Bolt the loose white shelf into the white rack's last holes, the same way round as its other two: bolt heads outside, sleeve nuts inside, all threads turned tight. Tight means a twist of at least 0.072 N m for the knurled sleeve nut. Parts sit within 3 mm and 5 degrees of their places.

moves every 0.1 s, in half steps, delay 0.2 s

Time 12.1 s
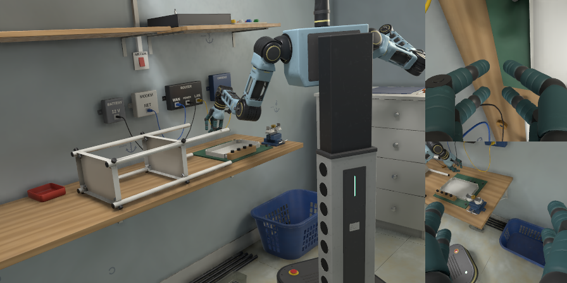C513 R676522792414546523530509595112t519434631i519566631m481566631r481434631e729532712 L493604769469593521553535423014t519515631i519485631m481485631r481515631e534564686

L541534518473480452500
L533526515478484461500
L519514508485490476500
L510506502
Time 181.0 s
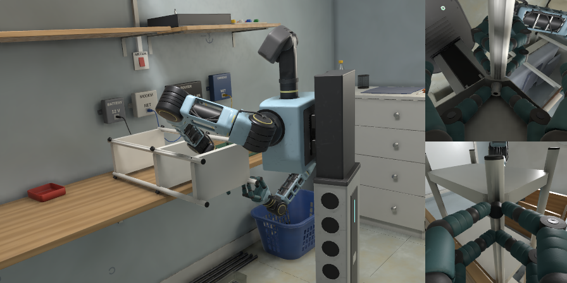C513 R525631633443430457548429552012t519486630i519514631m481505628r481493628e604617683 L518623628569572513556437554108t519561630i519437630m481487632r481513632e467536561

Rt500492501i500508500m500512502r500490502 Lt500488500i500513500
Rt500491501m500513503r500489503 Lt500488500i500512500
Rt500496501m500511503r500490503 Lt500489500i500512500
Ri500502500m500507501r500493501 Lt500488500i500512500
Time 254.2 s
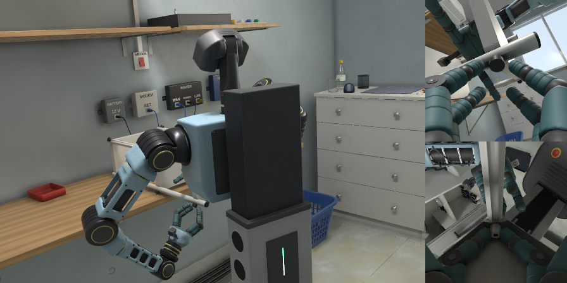C513 R475623588481568429554568551112t519408615i519592615m481511632r481487632e549544640 L474635580554435553576510435026t519521631i519479631m481480631r481521631e410612516

L512492480420612421500e489486540
L509490480420612421500e490486544
L505484481423612421500
L502482483426606426500
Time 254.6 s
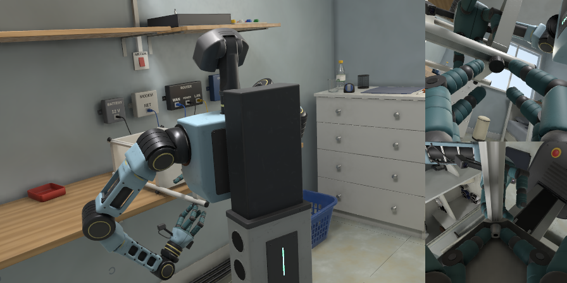C513 R475622588481568429554568551112t519408615i519592615m481511632r481487632e549544640 L476634577557434549520454414026t519521631i519479631m481480631r481521631e408610522

L501486489444580445500
hold
hold
hold
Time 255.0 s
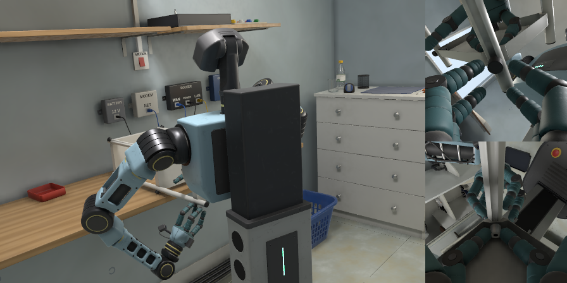C513 R475623588481568429554568551112t519408615i519592615m481511632r481487632e549544640 L476632575557431544467431435026t519521631i519479631m481480631r481521631e407608527

hold
hold
Lt500495500i500506500m500505500r500495500
Lt500490500
L502498499t500496500m500505500
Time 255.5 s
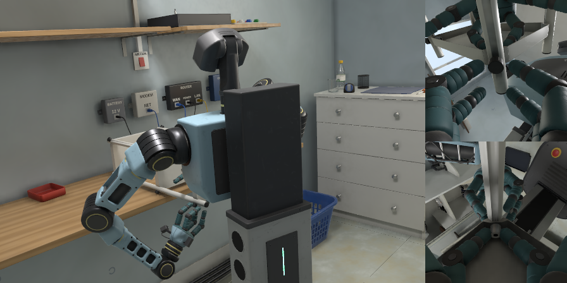C513 R475623588481568429554568551112t519408615i519592615m481511632r481487632e549544640 L476632575557430544461430440026t519521631i519479631m481480631r481521631e407608527

L500500500504494505500t500495500i500506500m500505500r500495500
L503504503523468522500t500501500i500501500m500505500r500496500
L503508510545436546500t500498499i500504498m500503499r500498499
L503510513566408565500t500493497i500512495m500508496r500492496
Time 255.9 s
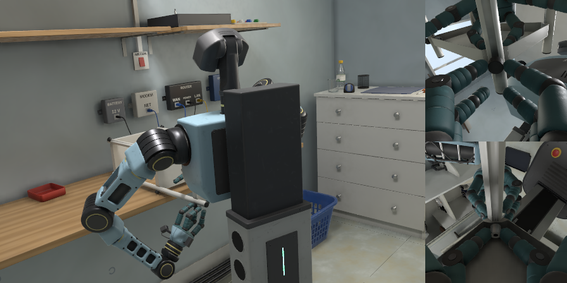C513 R475623588481568429554568551112t519408615i519592615m481511632r481487632e549544640 L476632575557431544465431437015t519515631i519484632m481487631r481514631e407608527

L501512517574394574500t500488495i500518492m500514493r500486493
L497510518579390577500t499487495i500519492m500515493r500484493
L492508519577390579500i500519491r500489495e510512468
L490506519579388580500e509510470
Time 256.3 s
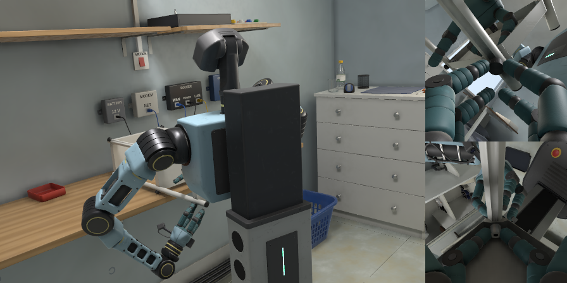C513 R475623588481568429554568551112t519408615i519592615m481511632r481487632e549544640 L476633577557433548517452414012t519514630i519486631m481494628r481507627e408610521

L486504517579388580500
L484500515580388579500
L482496512580388579500
L481494508580388579500
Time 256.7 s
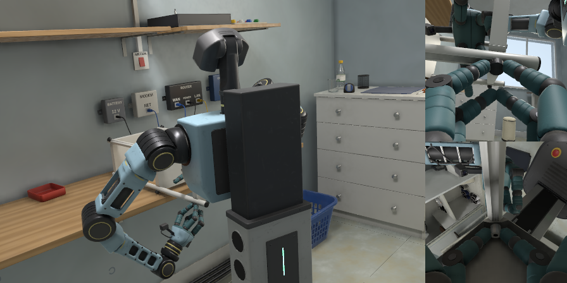C513 R475622588481568429554568551112t519408615i519592615m481511632r481487632e549544640 L474634580554435553574507433011t519514631i519486631m481495628r481506627e410611516

L481490505579388577500
L482488500579388577500
L482486497579388577500
L485484491580388579500e518510472
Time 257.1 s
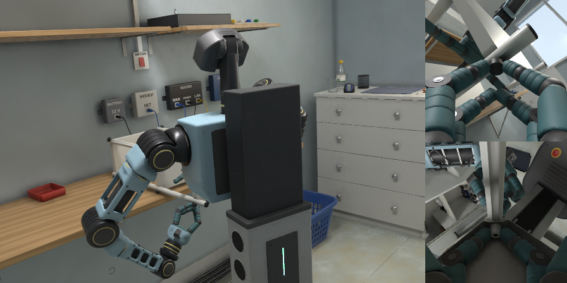C513 R475623588481568429554568551112t519408615i519592615m481511632r481487632e549544640 L471633582549433555582557497011t518514631i519486631m481495628r481506627e413614511

L487484487580388579500e518510475
L492484484580388579500e520510474
L496484480580388579500e524512473
L501486479580388579500e526510471
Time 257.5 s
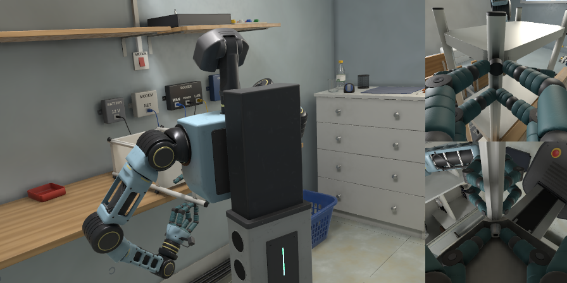C513 R475623588481568429554568551112t519408615i519592615m481511632r481487632e549544640 L469631581545428553536569563011t518514630i519486631m481495628r481506627e415615506

L505488478580388579500e527510473
L509492477582388578500e528512474
L513494479582388578500e528512474
L518498480581388576500
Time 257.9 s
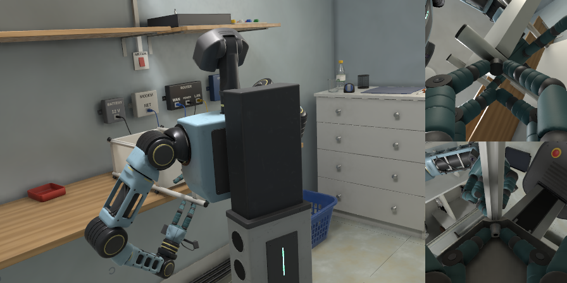C513 R475623588481568429554568550112t519408615i519592615m481511632r481487632e549544640 L469628577545425548457529586011t518514631i519486631m481495628r481506627e419617502

L519500482579388577500
L521504485579388577500t500487495i499518492
L522506489580388579500
L522510492580390579500
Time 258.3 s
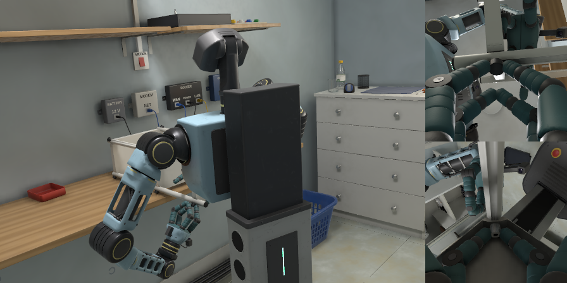C513 R475623588481568429554568551112t519408615i519592615m481511632r481487632e549544640 L471628575548424544418478553011t518514630i519486631m481495628r481506627e424619497

L523512497580390579500e540512480
L521514501580390579500e543510480
L518516503576394574500e544510482
L514512504557420557500i499519492
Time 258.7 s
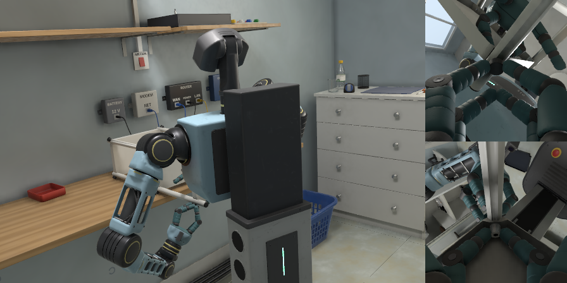C513 R475623588481568429554568551112t519408615i519592615m481512632r481487632e549544640 L474630574555428542430433475011t519514630i519486631m481495628r481506627e431621494

Li499519492
Li499519492
Li499519492
Li499519491
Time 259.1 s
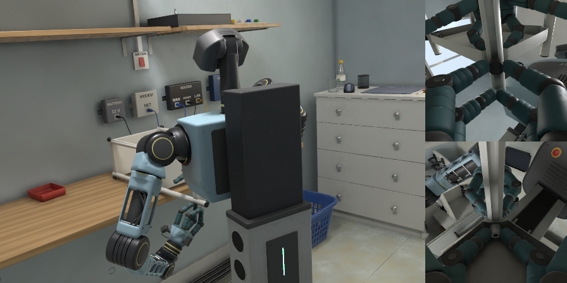C513 R475623588481568429554568551112t519408615i519592615m481512632r481487632e549544640 L476632575557431544462430439011t519514630i519486631m481495628r481506627e435622492

Li499519491
Lt500491497i499515494m500507497r500493497
Lt500497499i500505498m500502499r500498499
Lt500501500i500499500m500499500r500501500
Lt500503500i500497500m500497500r500503500
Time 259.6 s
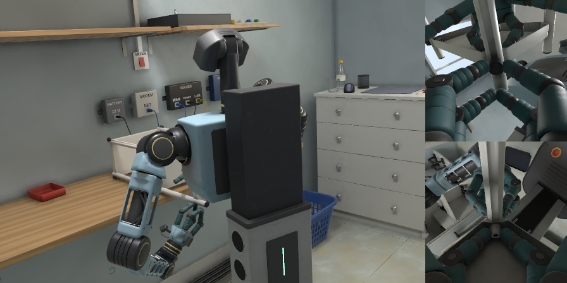C513 R475623588481568429554568551112t519408615i519592615m481512632r481487632e549544640 L476632575557431544463430438012t519514631i519486631m481494628r481506627e435622492

Lt500505500i500495500m500495500r500505500
Lt499506500i500494500m500490502r500508502
Lt499504500i500496500m500490503r500509503
Lm500491502r500508502
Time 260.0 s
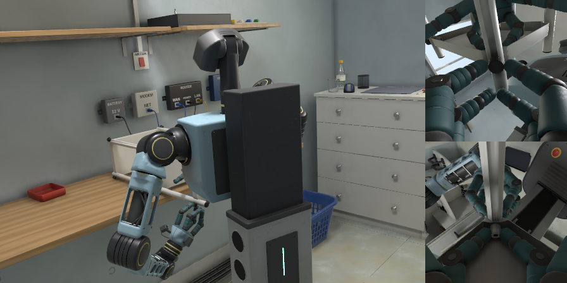C513 R475623588481568429554568551112t519408615i519592615m481511632r481487632e549544640 L476632575557431544463430439020t519518631i519482631m481491628r481510628e435622492

L500498497496506495500r500506502
L495496494478532477500m500496501r500504501
L491494489455564454500
L487490490435592437500
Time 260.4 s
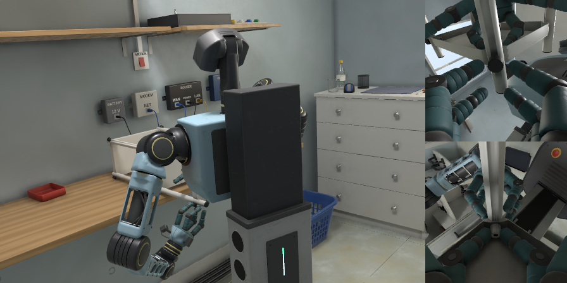C513 R475623588481568429554568551112t519408615i519592615m481511632r481487632e549544640 L476632575557431544461430440026t518521631i519479631m481481630r481519630e435622492

L484486493425606427500
L482486497422610424500r500501500
L480486501421610423500e453486525
L481490505421612423500
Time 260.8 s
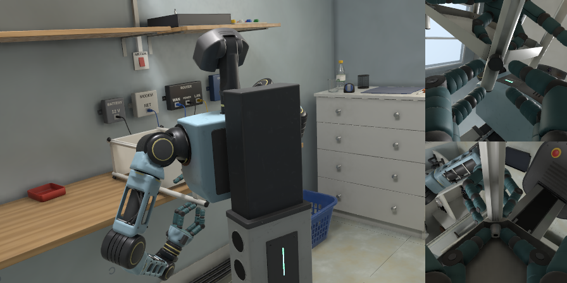C513 R475623588481568429554568551112t519408615i519592615m481511632r481487632e549544640 L474630573554427542423437490026t518521631i519479631m481480631r481520631e429620495

L482492510420612421500
L482496512420612421500
L484500515421612423500
L488502517421612423500
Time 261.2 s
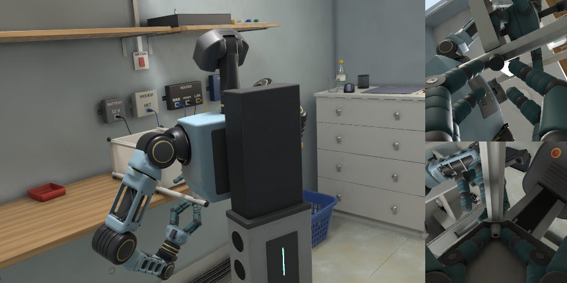C513 R475623588481568429554568551112t519408615i519592615m481511632r481487632e549544640 L470628575547424544424490564026t518521631i519479631m481479631r481521631e423618499

L491506518421612423500
L495508519421612423500
L498512520420612421500e471488531
L502514519420612421500e471488534
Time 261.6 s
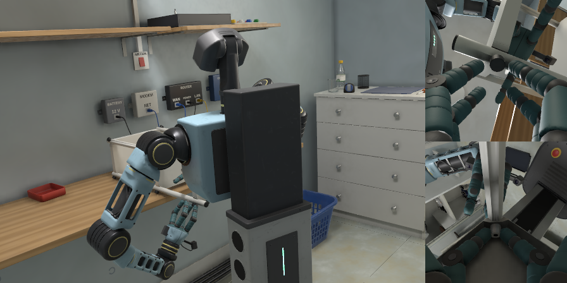C513 R475623588481568429554568551112t519408615i519592615m481511632r481487632e549544640 L468629578544425549479545587026t518521631i519479631m481479631r481521631e418617503

L507516515421612423500
L512516511421612423500
L515516509421612423500
L518514506419612424500
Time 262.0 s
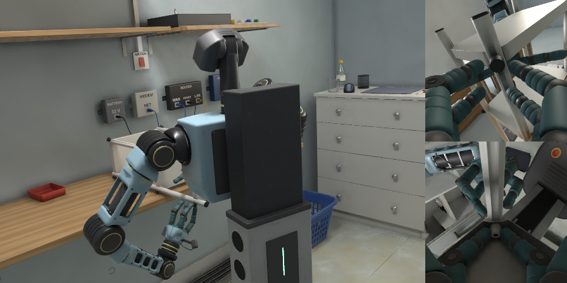C513 R475623588481568429554568551112t519408615i519592615m481511632r481487632e549544640 L469632581545429554549570552026t518521631i519479631m481479631r481521631e414615508

L520512502419612424500
L520510496421610423500
L522510492420610421500
L522506489420610421500e483486540
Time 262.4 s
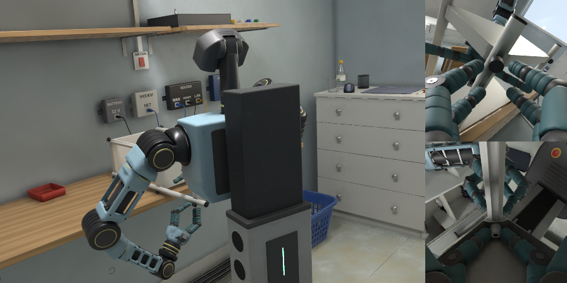C513 R475623588481568429554568551112t519408615i519592615m481511632r481487632e549544640 L471634581549433556583554491026t518521631i519479631m481479631r481521631e411613512

L521504485420612421500
L517498483421612423500
L515496480421612423500
L512492480421612423500
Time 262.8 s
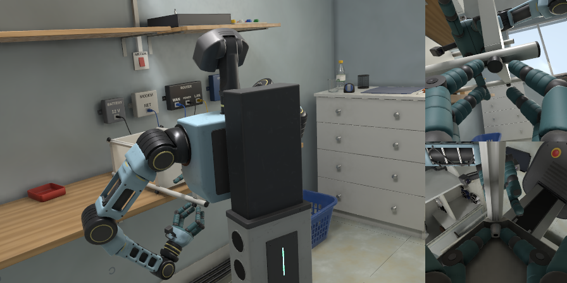C513 R475623588481568429554568551112t519408615i519592615m481511632r481487632e549544640 L475635579555435553566495425026t518521631i519479631m481479631r481521631e409611518

L509490480421612423500
L505484481421612423500
L503482485425606424500
L502484490444580445500
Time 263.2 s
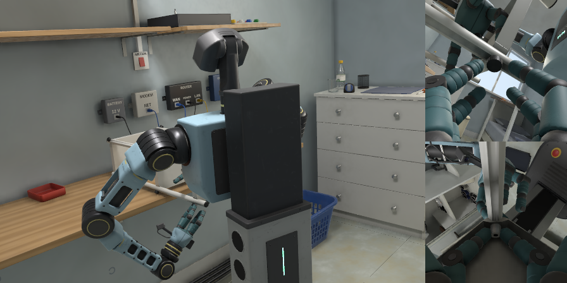C513 R475623588481568429554568551112t519408615i519592615m481511632r481487632e549544640 L476633576558433547503444417026t518521631i519479631m481479631r481521631e408609523

L502490493468548467500
hold
hold
hold
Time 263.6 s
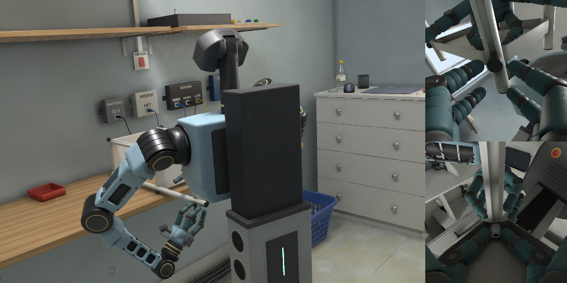C513 R475623588481568429554568551112t519408615i519592615m481511632r481487632e549544640 L476632575557430544462430439026t518521631i519479631m481479631r481521631e407608526

hold
L501498502t500495500i500506500m500505500r500496500e498496507
R500500500 L500500503498498501500t500490500e499496508
R498500501 Lt500496500i500506500m500505500r500496500e499498506
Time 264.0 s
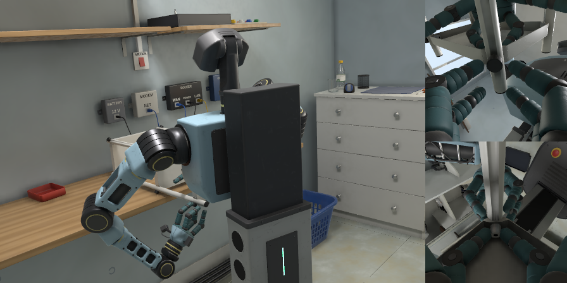C513 R475623588481568429554568551112t519408615i519592615m481511632r481487632e549544640 L476631575557430544461430440024t518520631i519480631m481480631r481520631e407608527

Lt500495500i500506500m500505500r500496500
R498498501 Lt500501500i500501499m500505500r500496500
L501498502504494505500r500496500
L504502505522470521500t500494498i500511496m500508497r500492498
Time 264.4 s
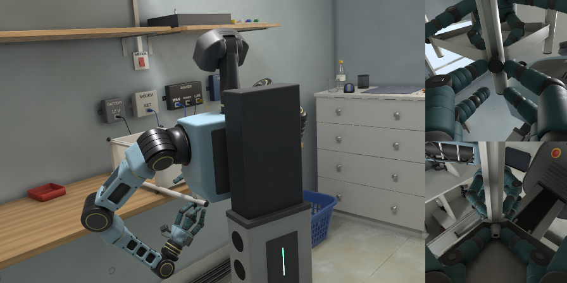C513 R475623588481568429554568551112t519408615i519592615m481511632r481487632e549544640 L476632575557431544462430440015t518515631i519484632m481487631r481515631e407608527

L505506509539446538500t500481491i500529485m500524486r500476487
L504508507538448536500t500471484i500542472m500536473r500464474
L503506503526464525500t500471482i500542469m500532474r500468474
L501502502t500472484i500541471m500529478r500470478
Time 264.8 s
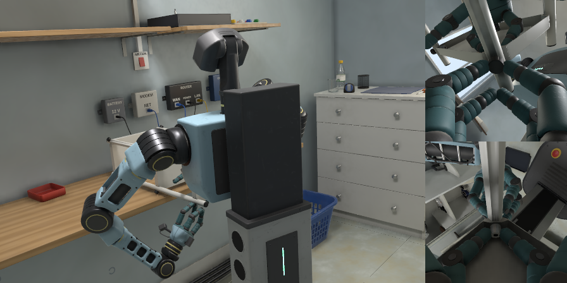C513 R475623588481568429554568551112t519408615i519592615m481511632r481487632e549544640 L476632577557432546484436425011t518513630i519486631m481496627r481506628e407608525

Lt500473484r500471478
hold
hold
L501502502513482513500
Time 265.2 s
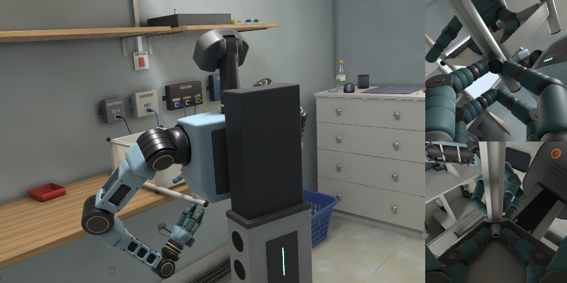C513 R475623588481568429554568551112t519408615i519592615m481511632r481487632e549544640 L476633577557433546493439421010t518513630i519486631m481496627r481506627e408609524

L500504503523468525500
L500504503523466525500
hold
hold
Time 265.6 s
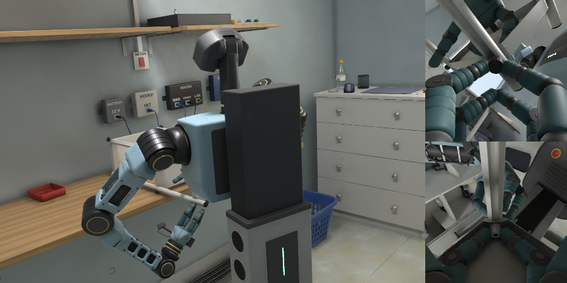C513 R475622588481568429554568551112t519408615i519592615m481511632r481487632e549544640 L476633578558434548508446416010t518513630i519486631m481496627r481506627e408609523

hold
hold
hold
L501502502513482513500
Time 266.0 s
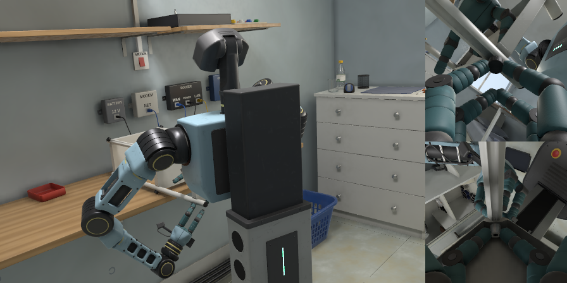C513 R475623588481568429554568551112t519408615i519592615m481511632r481487632e549544640 L476633578558434548513449415010t518513630i519486631m481496627r481506627e408609522

L501504504525468524500
L501504504525466524500
L500504503
hold
hold
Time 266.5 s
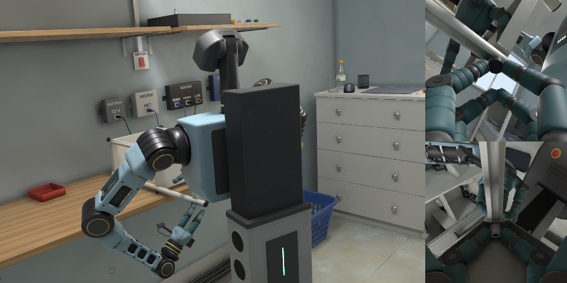C513 R475623588481568429554568551112t519408615i519592615m481512632r481487632e549544640 L476634578557435550529459413010t519513630i519486631m481496627r481506627e408610521

hold
hold
L500502500513482513500
L498504504525468524500
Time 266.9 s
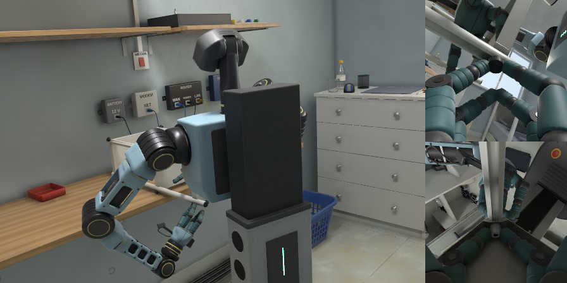C513 R475623588481568429554568551112t519408615i519592615m481512632r481487632e549544640 L476634579557435550532462413010t519513630i519486631m481496627r481506627e408610521

L498504504525466524500
hold
hold
Li500542469m500530476r500470477
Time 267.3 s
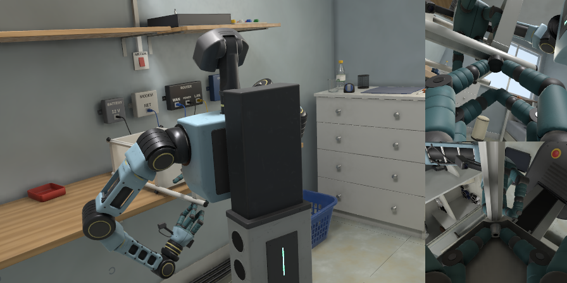C513 R475623588481568429554568551112t519408615i519592615m481511632r481487632e549544640 L476634580556435551548475416010t519512630i519486631m481496627r481506627e409611519

R503498500
hold
L500498497503498503500
L498498501514482514500
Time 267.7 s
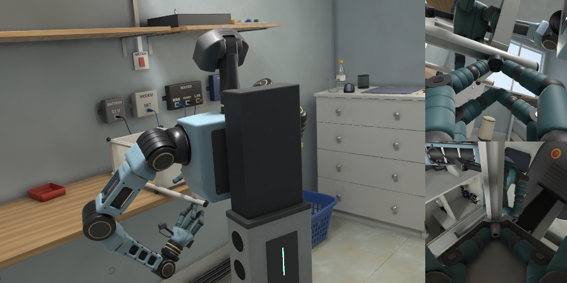C513 R475623588481568430554568551112t519408615i519592615m481511632r481487632e549544640 L476634580556435552549476416010t519512630i519486631m481496627r481506627e409611519

L495498504525468524500e500500497
L495498504525468524500
hold
hold
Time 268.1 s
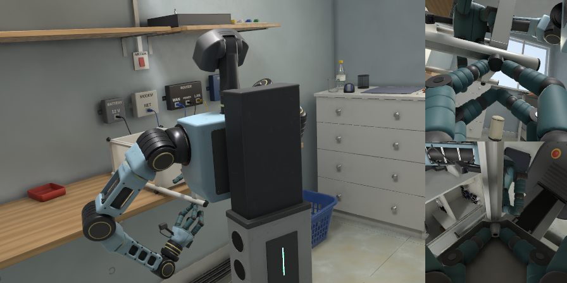C513 R475623588481568429554568550112t519408615i519592615m481511632r481486633e549544640 L475635580556436553562489422007t518511629i519487630m481496627r481506627e409611519

hold
Rm500507502r500506496 L502492496503498500500t501484492i500531478m500528480r500472480
Rr500507496 Lt501486494i500528481m500525483r500475483
Lt501506504i500500501m500499502r500501502
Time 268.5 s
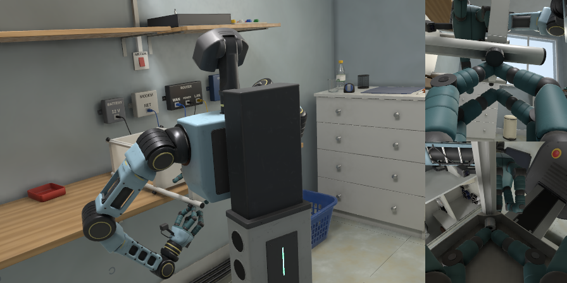C513 R474622588480568429554568550112t519408615i519592615m481502628r481487632e549544640 L475635580556436553564492424000t518504626i519494628m481496627r481506627e409611519

Rr500511495 L502494499t500502502i500507498m500505499r500495499
R504498502m500502501r500513494 Lt500505502i500502499m500499500r500499500
R504496505r500516493 L500496497t500511503i500492501m500491502r500508501
R505494509r500518492 L499498496t501516503i500485502m500484502r500515502
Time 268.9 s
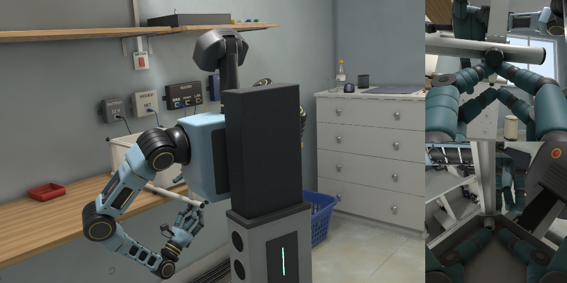C513 R474622588481568429554568550112t519408615i519592615m481510631r481486632e549544640 L475635580555436553564492424000t518506628i519493629m481494629r481507629e409611519

R505494512r500517493 L496502493t501516503i500484502m500485502
R506492513 L494506489t501515502i500488501
R505490509r500497502 L493510488t501513501i500495500
R504490507r500491504e500492497 L491512486t502510501
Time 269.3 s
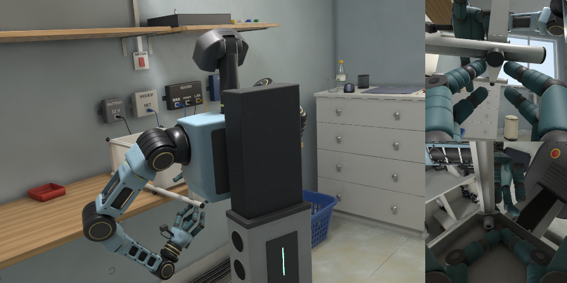C513 R475621590481568429554568550112t519408615i519592615m481513632r481500626e550543640 L474636580555436553564493424028t518521631i519477631m481479631r481521631e409611518

Rr500490504 L491510489t501505501
R501496504r500493503 L495508494t500497500r500501500
Rr500496502 Lt499495500
Lt500495499
